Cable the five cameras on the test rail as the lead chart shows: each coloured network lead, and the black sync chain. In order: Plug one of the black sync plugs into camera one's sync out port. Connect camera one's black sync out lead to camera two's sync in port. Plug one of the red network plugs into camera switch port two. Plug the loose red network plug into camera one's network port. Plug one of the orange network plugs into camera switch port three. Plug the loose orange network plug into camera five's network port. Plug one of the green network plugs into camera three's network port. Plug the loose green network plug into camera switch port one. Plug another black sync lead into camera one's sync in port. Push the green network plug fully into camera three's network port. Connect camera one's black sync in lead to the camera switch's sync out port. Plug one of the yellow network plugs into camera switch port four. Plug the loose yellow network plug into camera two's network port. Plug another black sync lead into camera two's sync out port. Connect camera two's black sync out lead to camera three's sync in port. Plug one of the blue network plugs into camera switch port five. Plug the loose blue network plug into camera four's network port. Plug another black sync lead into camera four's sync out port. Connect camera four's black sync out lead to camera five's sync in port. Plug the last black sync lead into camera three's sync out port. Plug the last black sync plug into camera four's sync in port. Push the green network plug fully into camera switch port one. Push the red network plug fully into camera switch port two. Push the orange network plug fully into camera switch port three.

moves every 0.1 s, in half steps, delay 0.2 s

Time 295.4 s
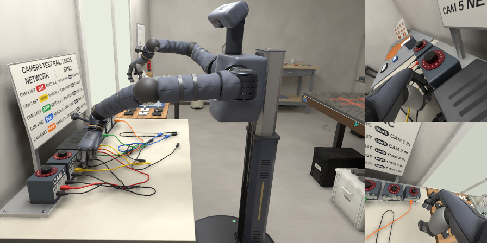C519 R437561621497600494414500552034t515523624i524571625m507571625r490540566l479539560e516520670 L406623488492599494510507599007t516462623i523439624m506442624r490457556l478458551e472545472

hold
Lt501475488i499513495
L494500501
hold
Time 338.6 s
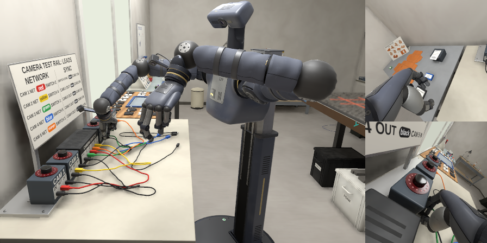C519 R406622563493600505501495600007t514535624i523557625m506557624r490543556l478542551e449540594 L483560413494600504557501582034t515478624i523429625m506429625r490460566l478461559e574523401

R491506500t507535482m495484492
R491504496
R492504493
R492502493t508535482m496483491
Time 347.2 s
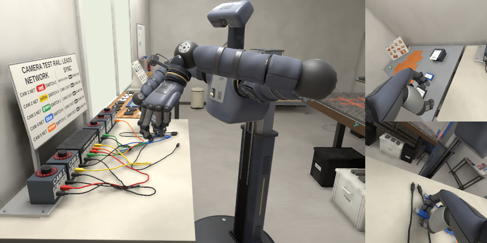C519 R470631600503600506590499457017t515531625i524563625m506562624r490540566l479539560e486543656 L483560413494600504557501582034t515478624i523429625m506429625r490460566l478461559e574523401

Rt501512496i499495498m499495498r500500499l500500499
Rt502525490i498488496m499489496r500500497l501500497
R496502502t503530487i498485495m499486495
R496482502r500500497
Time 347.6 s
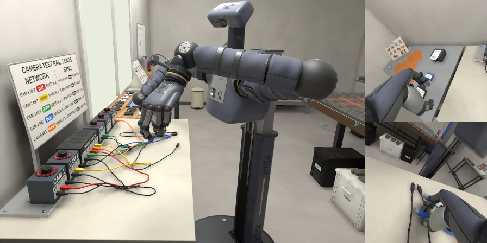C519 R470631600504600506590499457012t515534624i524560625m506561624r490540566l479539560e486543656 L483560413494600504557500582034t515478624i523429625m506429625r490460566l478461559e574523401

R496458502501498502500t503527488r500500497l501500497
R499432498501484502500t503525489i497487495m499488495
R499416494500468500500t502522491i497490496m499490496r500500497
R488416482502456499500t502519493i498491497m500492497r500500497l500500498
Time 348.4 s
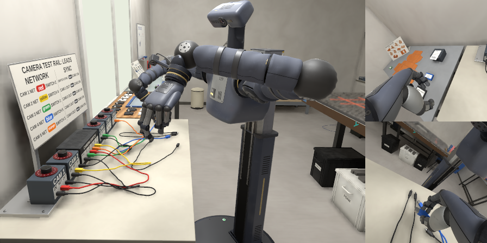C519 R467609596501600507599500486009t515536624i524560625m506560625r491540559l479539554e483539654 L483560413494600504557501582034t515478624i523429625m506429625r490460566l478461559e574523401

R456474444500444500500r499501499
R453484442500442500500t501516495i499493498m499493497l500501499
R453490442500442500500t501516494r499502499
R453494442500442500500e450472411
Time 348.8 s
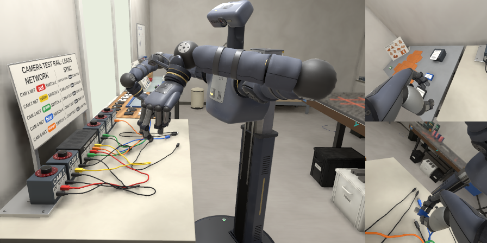C519 R458601585498600506596500528010t515535624i524560625m507560625r490541557l479540552e468534640 L482560413494600504557501582034t515478624i523429625m506429625r490460566l478461559e574522401

R453498442500442500500l500501500e458466414
R453500442501444502500e466464412
R455506442501444502500e473468412
R453510442501444502500
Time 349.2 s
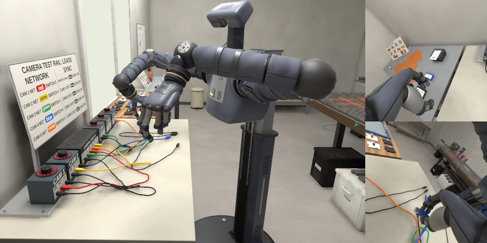C519 R447599572496600505575500566010t515536624i524560625m506561625r490543556l478541551e456529621 L482560413494600504557501582034t515478624i523429625m506429625r490460566l478461559e574522401

R450514441498444501500
R453528442498444501500
R454540445498448501500
R456550453500454500500
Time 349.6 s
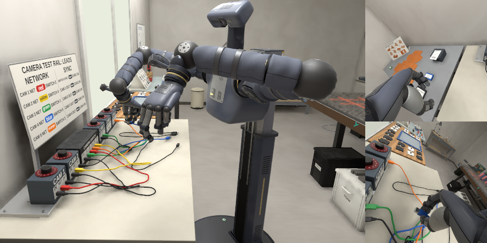C519 R437601560494600503542500591010t515536624i524560625m506561625r490543556l478542551e451526603 L482560413494600504557500582034t515478624i523429625m506429625r490460566l478461559e574523401

R459554463498460501500
R461550478499472503500
R459540492499484503500
R463522499
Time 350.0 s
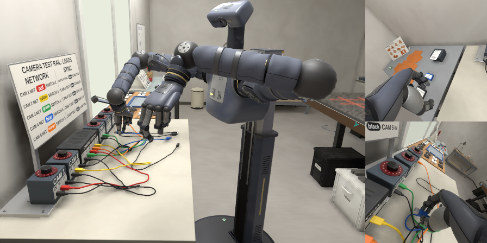C519 R427611549494600501508500600010t515536624i524560625m506561625r490543556l478542551e449531591 L482560413494600504557501582034t515478624i523429625m506429625r490460566l478461559e574523401

R473510501
R485502501
Rt503516495m500492497
hold
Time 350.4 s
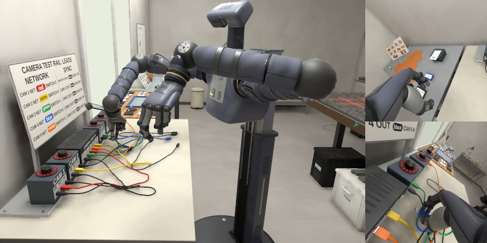C519 R420617548493600500501500600010t515536624i524560625m506561625r490543556l478542551e449534588 L482560413494600504557501582034t515478624i523429625m506429625r490460566l478461559e574523401

hold
hold
Rt503514495i498493498
hold
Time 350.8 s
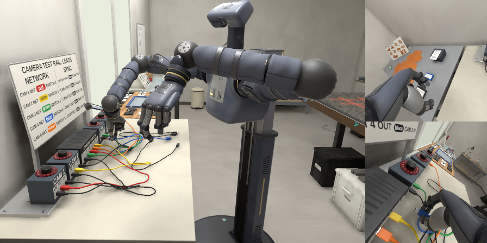C519 R419617548493600500501500600010t515536624i524560625m507561625r490543556l478542551e449534588 L482560413494600504557500582034t515478624i523429625m506429625r490460566l478461559e574523401

Rt502513495i498494498m499493497
R497504499500502500500t502512496i499494498
R486514499504508503500m499494497
R475522500506514503500t502514495m500493497
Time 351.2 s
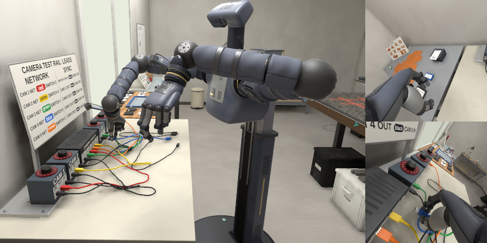C519 R419617548493600500501500600010t515536624i523560625m507561625r490543556l478542551e449534588 L482560413494600504557500582034t515478624i523429625m506429625r490460566l478461559e574523401

R472522499505510502500t502515495i499493498
R475514500
R488506502m499493497
hold
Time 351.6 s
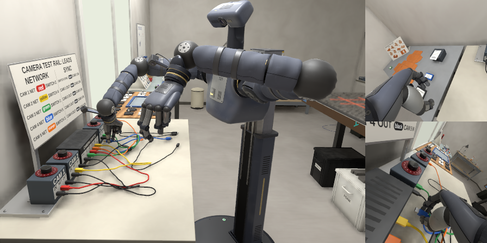C519 R415620548492600504508497600010t515535624i524560625m507561625r490543556l478542551e449538583 L482560413494600504557500582034t515478624i523429625m506429625r490460566l478461559e574523401

hold
hold
hold
hold
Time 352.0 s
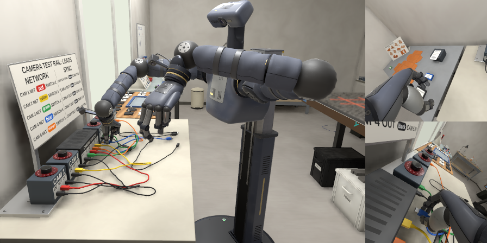C519 R413621548491600504508497600010t515535624i524560625m506561625r490543556l478542551e449539583 L482560413494600504557501582034t515478624i523429625m506429625r490460566l478461559e574523401

R500500500
hold
hold
R491502500500498500500
R485504501500496500500
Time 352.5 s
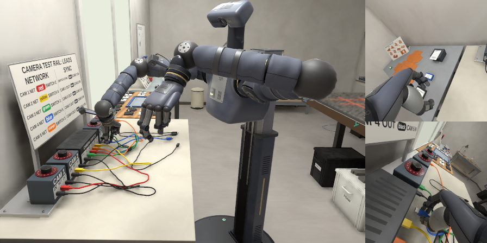C519 R413621548491600504508497600010t515535624i524560625m506561625r490543556l478542551e449539583 L482560413494600504557500582034t515478624i523429625m506429625r490460566l478461559e574523401

R480504502
R479502500
R481502499
R484502500
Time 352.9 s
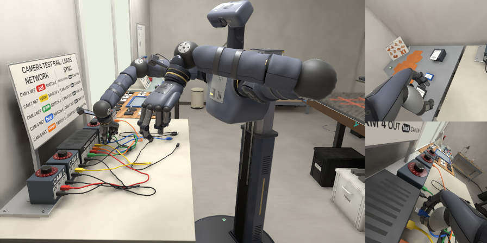C519 R410622548491600504506497600010t515535624i524560625m506561625r490543556l478542551e449539582 L482560413494600504557500582034t515478624i523429625m506429625r490460566l478461559e574523401

R487500500
R487500500
hold
hold
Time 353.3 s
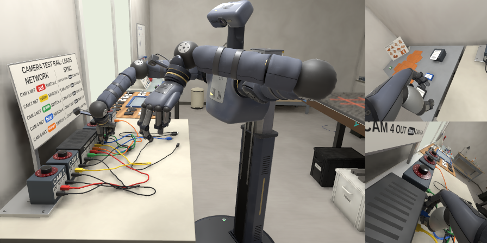C519 R407622548492600504506497600010t515535624i524560625m506561625r490543556l478542551e449540580 L482560413494600504557500582034t515478624i523429625m506429625r490460566l478461559e574523401

hold
R496500500
Rt505514495
R493500499t506524490i498489496m500488495r500500501
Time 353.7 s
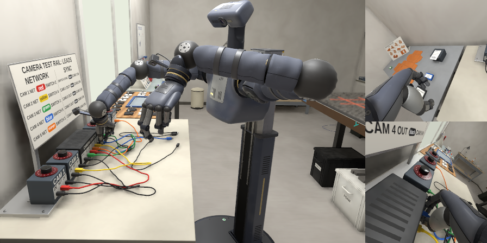C519 R406622548492600504506497600010t514536624i524560625m506561625r490543556l478542551e449541580 L483560413494600504557501582034t515478624i523429625m506429625r490460566l478461559e574523401

R487500498t507535482i497483493m499483492
R483502498t507536481i497482492m499482491
R480502497r500501499
R478502496t508535481
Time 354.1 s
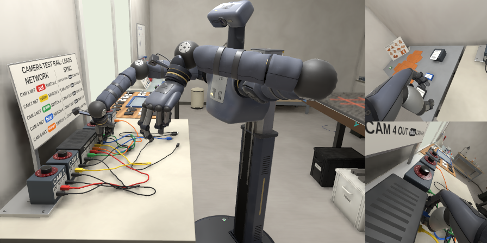C519 R406622548492600504506497600009t514536624i523559625m506561625r490543557l478542551e449541579 L483560413494600504557501582034t515478624i523429625m506429625r490460566l478461559e574523401

R475502495t509535481
R475502495
R478504496t507534482i497481492
hold
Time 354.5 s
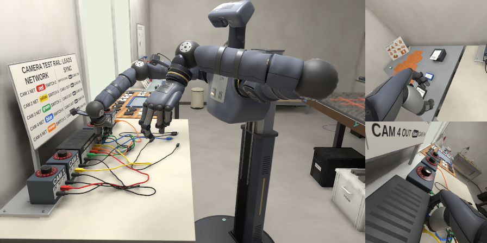C519 R404622548492600504506497600008t513537623i523560625m505561625r490543556l478542551e449542577 L483559413493600504557501582034t515478624i523429625m506429625r490460566l478461559e574523401

R482504496
hold
hold
hold
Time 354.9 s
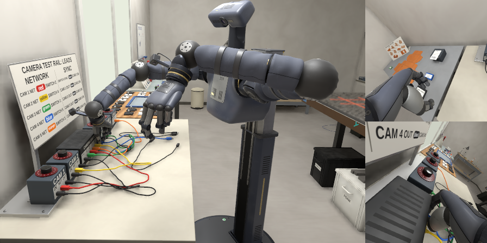C519 R403622548492600504507496600008t511538623i523560625m505561625r490543556l478542551e449543576 L483559413493600504557501582034t515478624i523429625m506429625r490460566l478461559e574523401

hold
R494502501t504518493i499490496m501490496
R505498504t500499500i500499500m500499500
R505494504t499499500i500502500m500502500
R504486503t499498500i500503500m499503500
R505474502t499498500i500504500m499504500
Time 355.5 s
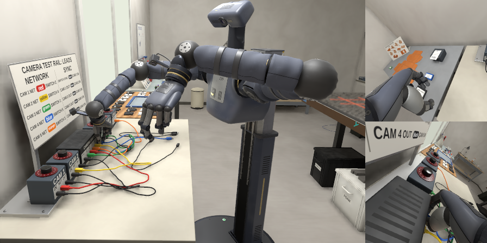C519 R404622548491600504506497600010t512536623i523560625m505561625r490543556l478542551e449542578 L483560413494600504557501582034t515478624i523429625m506429625r490460566l478461559e574523401

R509464500t501491500i500508500m500508500r500499502l500499501
R522456499t502488500i500508500m501508500r500498506l500500503
R538446502500502500500t503490500m502505500r500499504l500499504e501452522
R559450509499514498500r500497504l501497504e502458533
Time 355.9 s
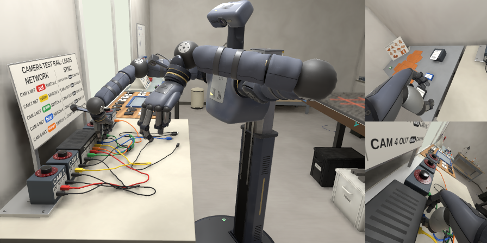C519 R405617548491600503506497600019t511532624i523565625m504566625r490543556l478542551e449538580 L483560413494600504557500582034t515478624i523429625m506429625r490460566l478461559e574523401

R577460517501528497500t502498501i501501500r500498504l501498505e502472538
R579474524499542498500r500499505
R571486530500550500500
R564496534499556498500l500500502
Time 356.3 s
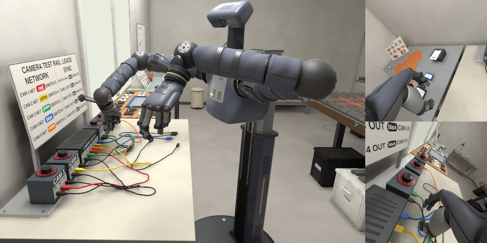C519 R417607550492600504516497599034t514522624i523571625m506571625r490540562l478539556e449530587 L482560413494600504557500582034t515478624i523429625m506429625r490460566l478461559e574522401

R561498533499558498500
R559498529499560498500
R559498529499560498500
R556500529499560498500
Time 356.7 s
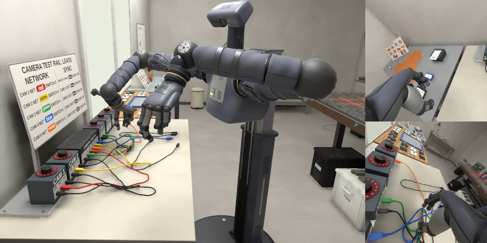C519 R431605557493600506552498585034t515522625i524571625m506571625r490540566l478539560e450530597 L482560413494600504557500582034t515478624i523429625m506429625r490460566l478461559e574522401

R554502528499560498500e514498556
R554502528499560498500e519502565
R554500528499560498500e524504569
R554500528499560498500
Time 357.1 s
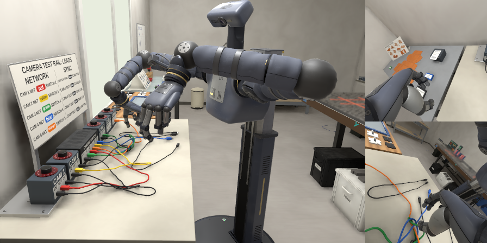C519 R443605563496600508584499555034t515522625i524571625m506571625r490540566l478539560e452530609 L482560413494600504557500582034t515478624i523429625m506429625r490460566l478461559e574522401

R551500527498560501500
R552502529498560501500
R554502528499560498500
R554504528499560498500
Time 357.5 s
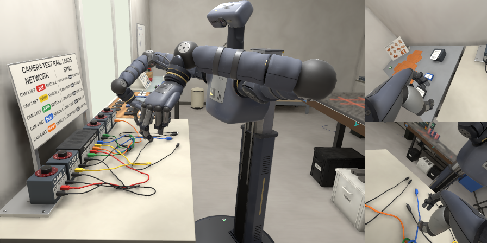C519 R455605569500600508599499513034t515522625i524571625m506571625r490540566l478539560e458531625 L482560413494600504557500582034t515478624i523429625m506429625r490460566l478461559e574523401

R555506530500558500500
R557508530498558501500
R557510530498558501500
R558518532500556500500
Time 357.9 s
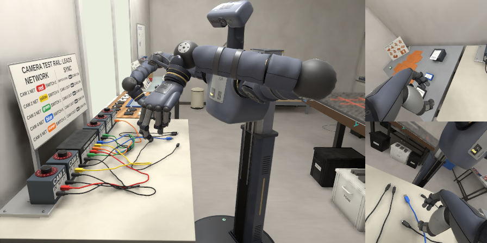C519 R466606575503600507595499469034t515522625i524571625m506571625r490540566l478539560e470534643 L482560413494600504557500582034t515478624i523429625m506429625r490460566l478461559e574523401

R557528530500554500500
R549538524500548500500
R537544519500540500500
R522550511500526500500
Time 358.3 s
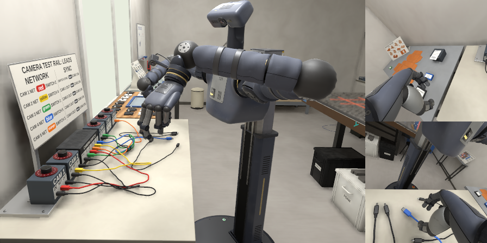C519 R479610581505600505574500433034t515522625i524571625m506571625r490540566l478539560e491540659 L482560413494600504557500582034t515478624i523429625m506429625r490460566l478461559e574523401

R506552503500512500500
R498544501
R498530501
R500514500
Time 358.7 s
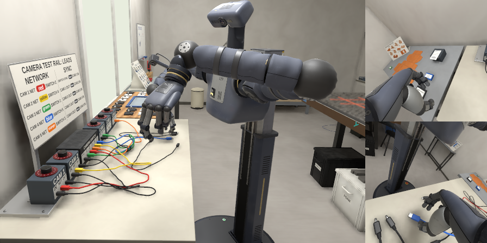C519 R484620584506600504558500419034t515522625i524571625m506571625r490540566l478539560e499543663 L483560413494600504557501582034t515478624i523429625m506429625r490460566l478461559e574523401

hold
hold
R500500500
R500502500t500505500i500496500m500496500
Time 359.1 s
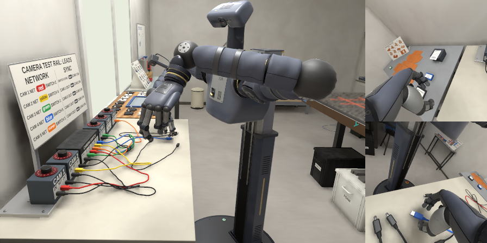C519 R484624584506600504558500419034t515522625i524571625m506571625r490540566l478539560e497543662 L482560413494600504557501582034t515478624i523429625m506429625r490460566l478461559e574523401

R501510502500494500500t500506500i500495500
R501518502500486500500t500506500i500495500m500496500
R500520500t500504500i500496500m500496500
R500520500t500507498i499496499m500497499l501500499
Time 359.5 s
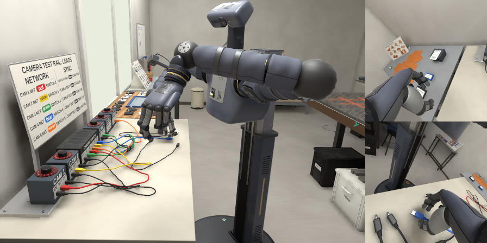C519 R484626584506600504561500421026t515527625i524567625m506568625r490540566l478539560e496543662 L482560413494600504557501582034t515478624i523429625m506429625r490460566l478461559e574523401

R500520500t500501500i500498500m500498500l501500500
R501516502t500506498i499497499m500498499l501500499
R500512500t500498501i500501501m500499501l500500501
R500510500i500501500
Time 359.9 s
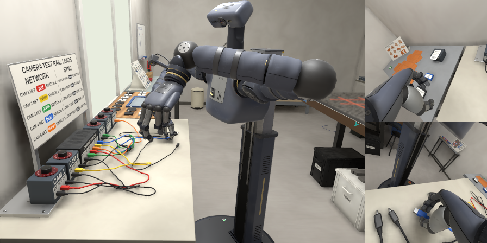C519 R484630584506600505563500422018t515531624i524564625m506565625r490540566l479539559e492543660 L482560413494600504557500582034t515478624i523429625m506429625r490460566l478461559e574523401

hold
Rm500501501
Rt500498500
Rl500500499
R498504501500498500500m500502501
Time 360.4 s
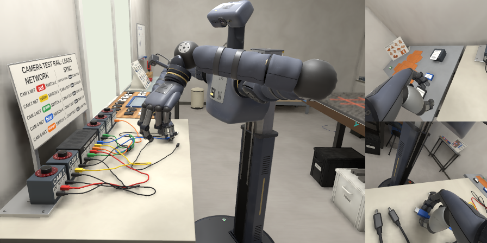C519 R484631584505600504563500423018t515531624i524564625m506563625r490540566l479539560e491543660 L483560413494600504557501582034t515478624i523429625m506429625r490460566l478461559e574523401

R501502502500490500500
R501500502500484500500m501503501
R501502502500488500500
Rm501503501
hold
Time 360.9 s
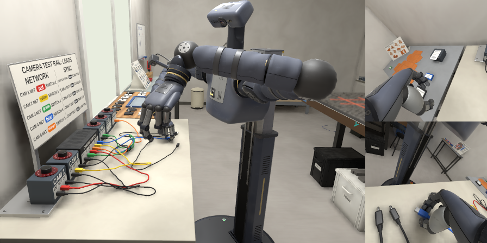C519 R484631584505600504568500427020t515529624i524564625m506563625r490540566l478539559e490543659 L482560413494600504557500582034t515478624i523429625m506429625r490460566l478461559e574523401

Rm500503502
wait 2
R500504500t500505500i500496500m500496501
hold
Ri500496500m500496500
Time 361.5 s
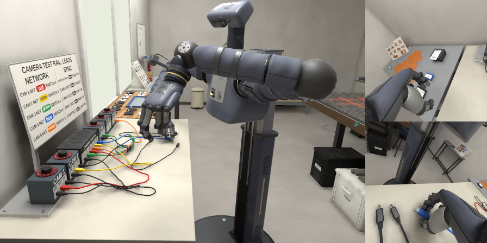C519 R484631584505600504569500428020t515529624i524564625m507564625r490540566l478539559e490543658 L482560413494600504557500582034t515478624i523429625m506429625r490460566l478461559e574523401

Rt500506498m500497499
Rt501516495i499493498m499493497r500500498l501500498
Rt503526490i498488496m499489495r500500497
R501490502t503524490i498487495l501501497
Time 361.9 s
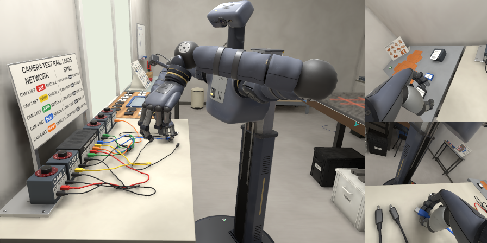C519 R484631584505600504570499428013t515533624i524561625m507560625r490540566l478539559e489543658 L483560413494600504557500582034t515478624i523429625m506429625r490460566l478461559e574523401

R501468502i498487495m499488495r500500497
R500446500500490500500t502521491m499489495r500500497l501500498
R500430500500472500500t502520493i498488496m499489496l500500498
R492426502500458500500t502519493i498489496m500490496r500500497l500500498
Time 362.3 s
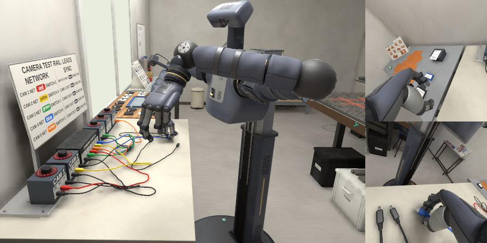C519 R484628584505600504569500428009t515536624i524560625m506560625r490540563l479540556e491543659 L482560413494600504557500582034t515478624i523429625m506429625r490460566l478461559e574523401

R480430504502450499500t502518493m500491496l500500498
R466438509502444499500t502517494i498491497m500492497r500501497l500501498
R459446513502442499500t502516494i499492497m499493497l500501498
R454456516500440500500t502515495r500501498l500501498
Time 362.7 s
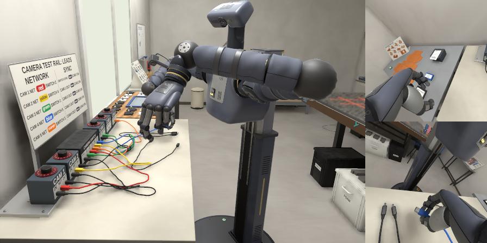C519 R482613585503600505586500450009t515535624i524560625m506559625r490540559l479540554e489541658 L483560413494600504557501582034t515478624i523429625m506429625r490460566l478461559e574523401

R448468517500440500500t501514495r500501498
R446478518502440499500m500493497l500501499
R444484519503438501500r499501499
R441490518501438502500
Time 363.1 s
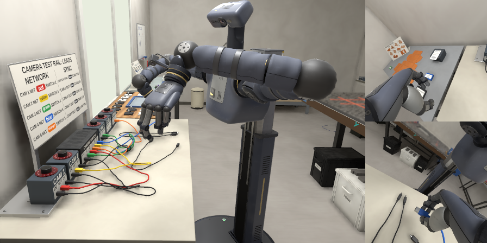C519 R472604588500600506600500491010t515535624i524560625m506559625r490541557l478541552e480538652 L482560413494600504557501582034t515478624i523429625m506429625r490460566l478461559e574523401

R441494518501440502500t502516495r500501499
R442498520503440501500
R442500520500438500500
R442504520500438500500e480482476
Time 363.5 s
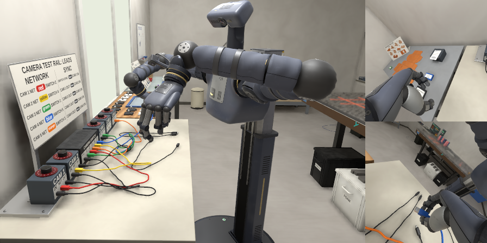C519 R460601592497600506593500536010t515535624i524560625m506559625r490542556l478542551e472536645 L482560413494600504557501582034t515478624i523429625m506429625r490460566l478461559e574523401

R441506521501440502500e485480481
R439510522501440502500t501515495e491486487
R439514522501440502500
R439522522501440502500
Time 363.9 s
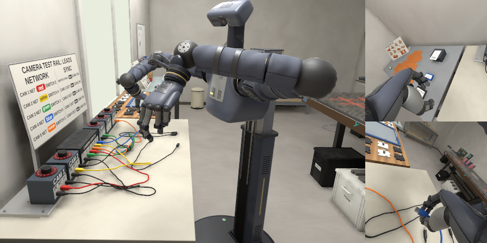C519 R447601596495600504568500573010t515535624i524560625m506559625r490543556l478542551e468533640 L482560413494600504557501582034t515478624i523429625m506429625r490460566l478461559e574522401

R442534522501442502500
R447542520501446502500t501514495i498493498m500494497
R449546516499450503500
R454546511499462503500
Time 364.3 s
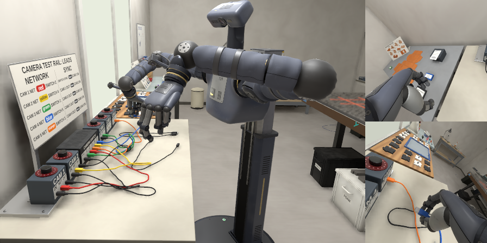C519 R434606601494600502530500595010t515535624i524560625m506559625r490543556l478542551e467533639 L482560413494600504557500582034t515478624i523429625m506429625r490460566l478461559e574523401

R458540507499476503500
R462530502499488503500
R469516501
R479504500500498500500
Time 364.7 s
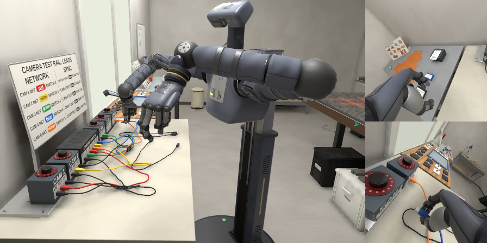C519 R424615603493600500503500600010t515535624i523560625m507559625r490543556l478542551e466536638 L482560413494600504557501582034t515478624i523429625m506429625r490460566l478461559e574523401

R491500500
Rt501515495i499491497m499493497
hold
hold
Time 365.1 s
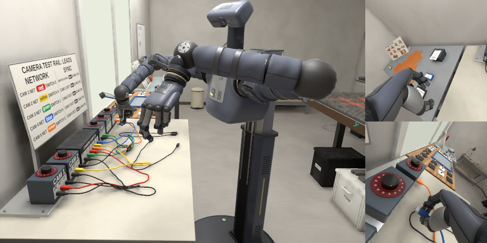C519 R419617603493600500501500600010t515535624i523560625m507559625r490543556l478542551e465536636 L482560413494600504557500582034t515478624i523429625m506429625r490460566l478461559e574523401

hold
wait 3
R488512499504496507500
R478524501507492512500
R475524500506494511500
